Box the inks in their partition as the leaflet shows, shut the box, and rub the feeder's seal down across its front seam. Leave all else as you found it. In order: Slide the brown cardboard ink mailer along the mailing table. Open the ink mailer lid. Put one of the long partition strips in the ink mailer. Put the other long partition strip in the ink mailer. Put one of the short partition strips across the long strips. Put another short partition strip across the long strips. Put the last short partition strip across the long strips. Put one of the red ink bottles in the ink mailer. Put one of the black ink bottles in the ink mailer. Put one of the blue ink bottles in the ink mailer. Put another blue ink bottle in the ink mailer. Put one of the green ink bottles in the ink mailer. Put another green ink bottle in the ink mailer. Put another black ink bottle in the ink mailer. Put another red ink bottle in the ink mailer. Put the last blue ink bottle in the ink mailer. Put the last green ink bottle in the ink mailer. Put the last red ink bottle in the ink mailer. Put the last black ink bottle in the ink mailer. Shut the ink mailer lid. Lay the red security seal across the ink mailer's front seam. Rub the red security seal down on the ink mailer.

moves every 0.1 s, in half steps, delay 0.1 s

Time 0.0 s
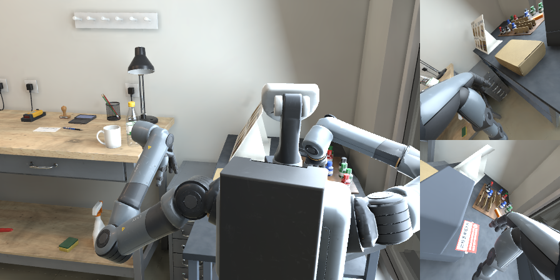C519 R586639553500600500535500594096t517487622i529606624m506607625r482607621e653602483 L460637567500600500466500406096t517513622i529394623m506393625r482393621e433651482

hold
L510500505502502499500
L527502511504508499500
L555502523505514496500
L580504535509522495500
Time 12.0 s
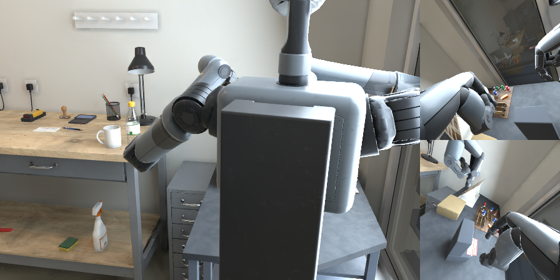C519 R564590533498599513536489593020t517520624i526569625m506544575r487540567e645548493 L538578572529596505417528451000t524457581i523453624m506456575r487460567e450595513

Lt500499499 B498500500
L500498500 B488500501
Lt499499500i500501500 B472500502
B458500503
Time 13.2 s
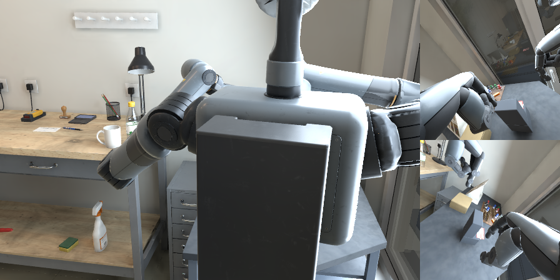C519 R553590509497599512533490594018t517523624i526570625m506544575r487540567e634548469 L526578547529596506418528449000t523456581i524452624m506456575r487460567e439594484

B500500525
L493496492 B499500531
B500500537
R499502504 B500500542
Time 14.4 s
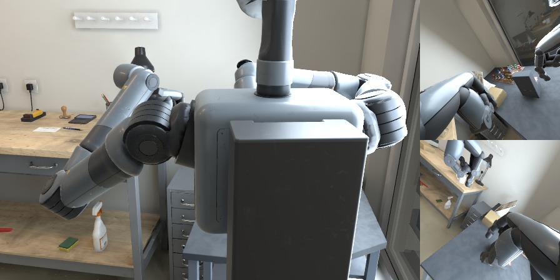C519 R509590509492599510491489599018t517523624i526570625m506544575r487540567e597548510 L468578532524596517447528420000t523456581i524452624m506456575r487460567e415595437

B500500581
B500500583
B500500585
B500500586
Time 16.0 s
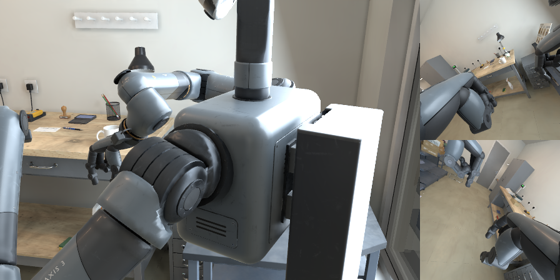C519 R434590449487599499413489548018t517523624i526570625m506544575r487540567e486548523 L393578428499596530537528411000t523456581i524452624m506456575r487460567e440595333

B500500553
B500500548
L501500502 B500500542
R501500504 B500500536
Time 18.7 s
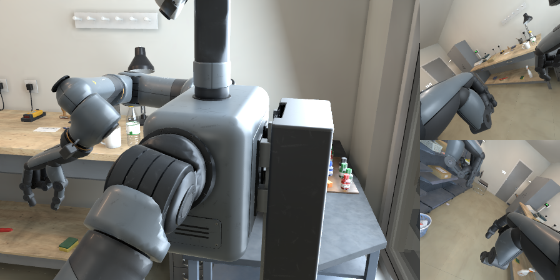C519 R403590433488599497404489527018t517523624i526570625m506544575r487540567e439548517 L367578404492596528556528422000t523456581i524452624m506456575r487460567e437595321

B563500498
B565500498
B567500498
B567500498
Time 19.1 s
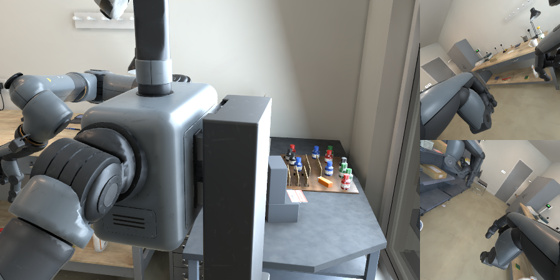C519 R379590440488599497404489527018t517523624i526570625m506544575r487540567e412548525 L343578411492596528556528422000t523456581i524452624m506456575r487460567e409595329

B564500498
B560500499
B556500499
B550500499
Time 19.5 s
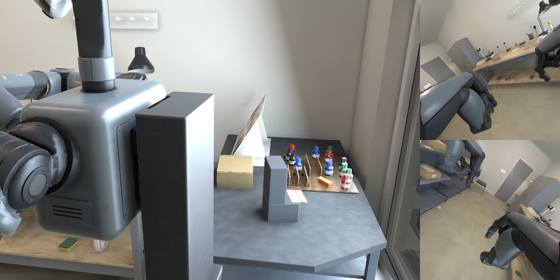C519 R353590448488599497404489528018t517523624i526570625m506544575r487540567e387548532 L317578419493596528555528422000t523456581i524452624m506456575r487460567e383595336

B542500499
B533500499
B524500499
B514500500
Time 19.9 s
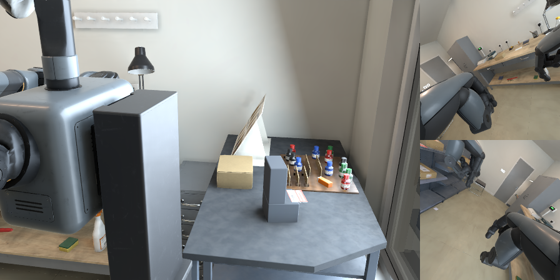C519 R337590453488599497405490528018t517523624i526570625m506544575r487540567e373548536 L301578423493596528555528421000t523456581i524452624m506456575r487460567e368594340

hold
hold
hold
hold
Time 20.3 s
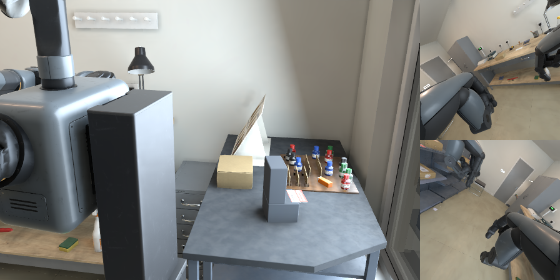C519 R338590452488599497405489528018t517523624i526570625m506544575r487540567e372548536 L301578423492596529555528421000t523456581i524452624m506456575r487460567e367594340

hold
hold
hold
hold
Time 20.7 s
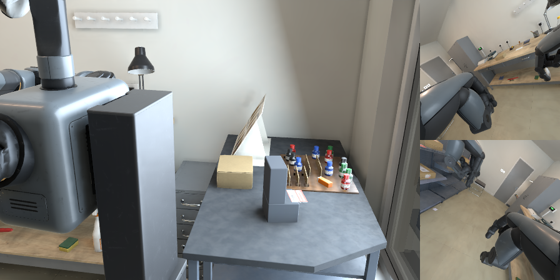C519 R337590452488599497405489528018t517523624i526570625m506544575r487540567e372548536 L301578423493596528555528421000t523456581i524452624m506456575r487460567e367595340

hold
hold
hold
hold
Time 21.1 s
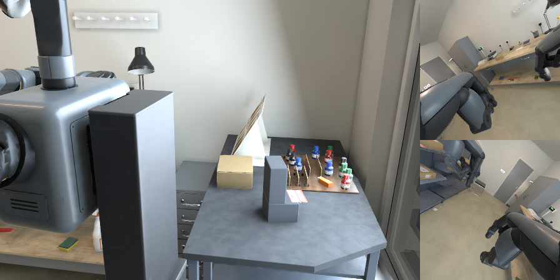C519 R337590452488599497405489528018t517523624i526570625m506544575r487540567e372548536 L301578423492596529555528421000t523456581i524452624m506456575r487460567e367595340

hold
B501500498
B503500495
B506500490
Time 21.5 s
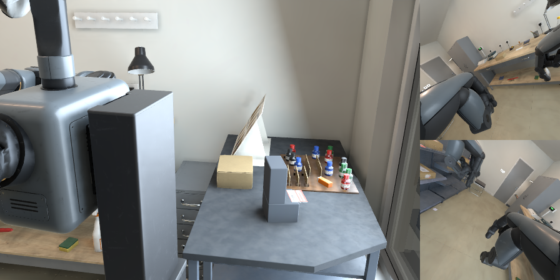C519 R337590453488599497405489529018t517523624i526570625m506544575r487540567e372548537 L301578424493596529555528421000t523456581i524452624m506456575r487460567e366595341

B509500484
B512500478
B515500472
L499500504 B518499468
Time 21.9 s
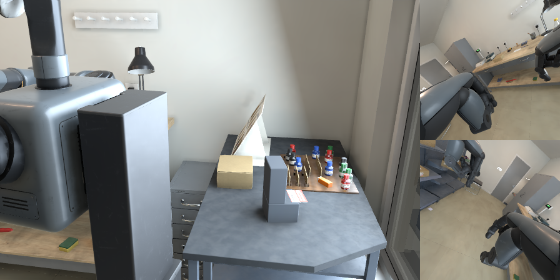C519 R333590462488599498407489535018t517523624i526570625m506544575r487540567e373548542 L295578435495596529549528417000t523456581i524452624m506456575r487460567e356595346

R501500502 B521499463
B524499459
B527499455
R499500503 B530499450
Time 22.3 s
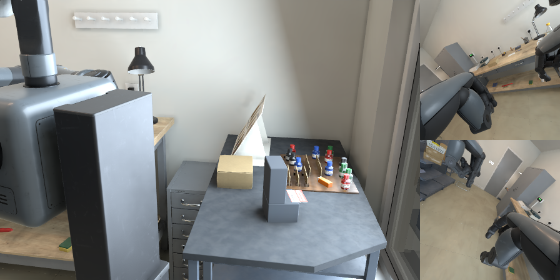C519 R328590476487599499411489545018t517523624i526570625m506544575r487540567e377548552 L287578454498596530540528413000t523456581i524452624m506456575r487460567e337594360

B532498446
B534498441
R501500504 B536498438
L501500504 B539498436
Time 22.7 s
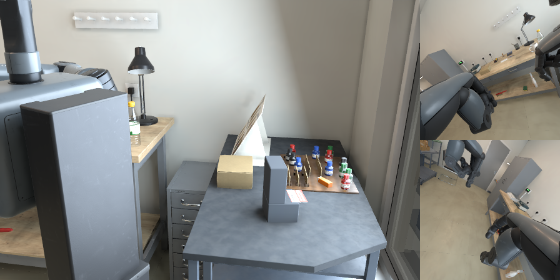C519 R323590503487599502422489562018t517523624i526570625m506544575r487540567e385548566 L278578489504596529522528406000t523456581i524452624m506456575r487460567e311594384

B541497432
B543497427
B544497425
B545496424
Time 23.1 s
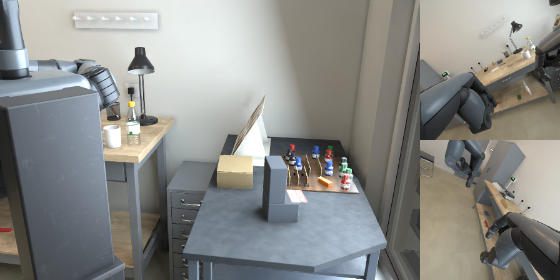C519 R323590529488599504435489575018t517523624i526570625m506544575r487540567e398548581 L276578525509596528503528404000t523456581i524452624m506456575r487460567e287594419

R503500501 B547496420
B548496419
B549496419
B550496417
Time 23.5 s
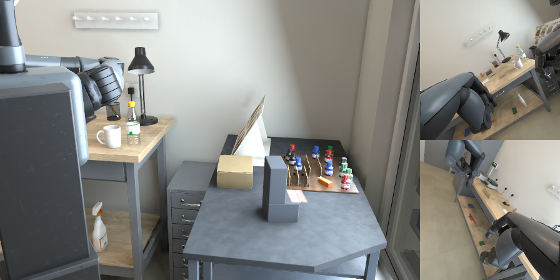C519 R332590566490599507459489590018t517523624i526570625m506544575r487540567e416548594 L286578575517596524477528407000t523456581i524452624m506456575r487460567e268594464

B551496416
B551495415
L504498501 B551495413
B550495415
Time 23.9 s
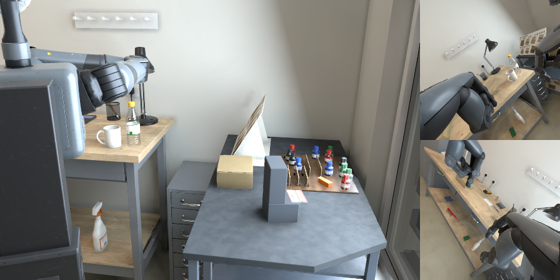C519 R350590598492599509484489598018t517523624i526570625m506544575r487540567e438548602 L308578618523596519453528416000t523456581i524452624m506456575r487460567e261594516

B551495417
B551495417
B550495418
B548495419
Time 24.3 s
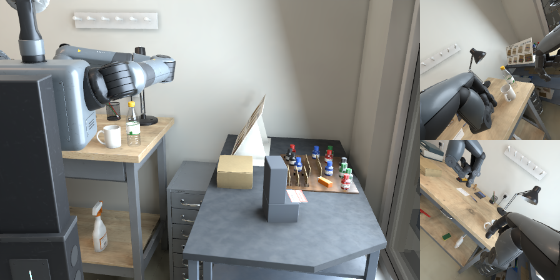C519 R371590621494599511507489599018t517523624i526570625m506544575r487540567e461548605 L335578650526596513435528429000t523456581i524452624m506456575r487460567e268594567

B547496421
B547496423
B546496425
B544496426
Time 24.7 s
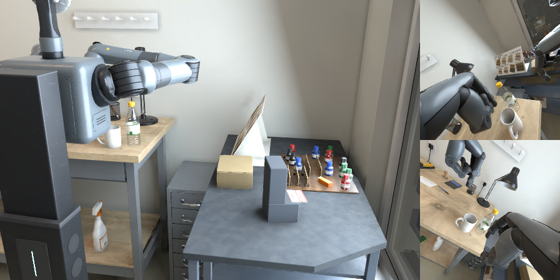C519 R403590640497599512533489594018t517523624i526570625m506544575r487540567e482548602 L376578678529596506418528449000t523456581i524452624m506456575r487460567e286594612

B542496431
B540496435
L499498496 B538497439
B536497444
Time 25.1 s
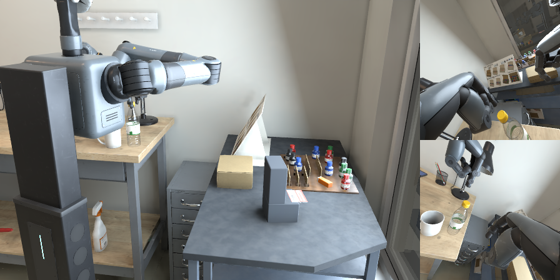C519 R430590649500599513552489585018t517523624i526570625m506544575r487540567e500548594 L412578692529596500410528467000t523456581i524452624m506456575r487460567e311594647

B534497448
B532498451
B529498457
B526498461
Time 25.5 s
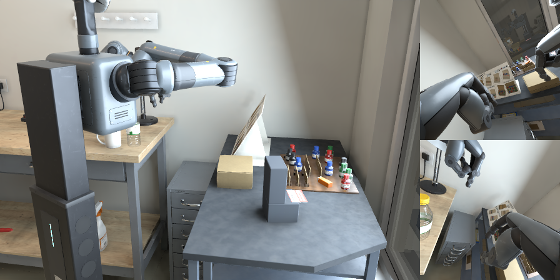C519 R450590652502599512564489576018t517523624i526570625m506544575r487540567e513548587 L438578697529596495406528481000t523456581i524452624m506456575r487460567e335594669

R497498497 L497498497 B523498465
B521499471
B518499476
B515499479
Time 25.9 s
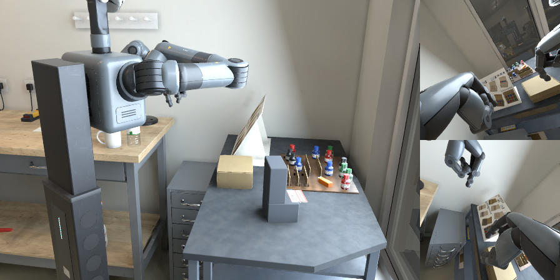C519 R466590652503599512572489568018t517523624i526570625m506544575r487540567e521548580 L460578698528596492404528492000t523456581i524452624m506456575r487460567e353594682

R498500501 B512499483
L496498499 B509499487
R497500499 B506499491
hold
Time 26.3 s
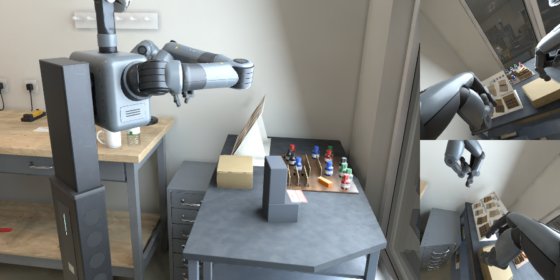C519 R471590652504599512574489566018t517523624i526570625m506544575r487540567e524548578 L466578699528596491404528495000t523456581i524452624m506456575r487460567e360594687

hold
hold
hold
hold
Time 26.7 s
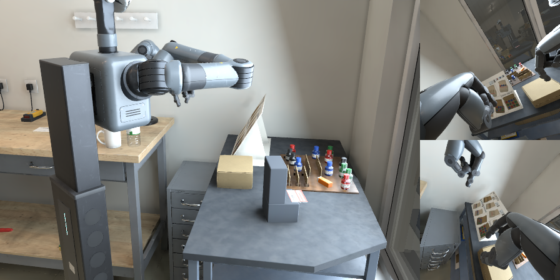C519 R471590652504599512574489566018t517523624i526570625m506544575r487540567e524548579 L466578699528596491404528495000t523456581i524452624m506456575r487460567e360594687

hold
hold
hold
hold
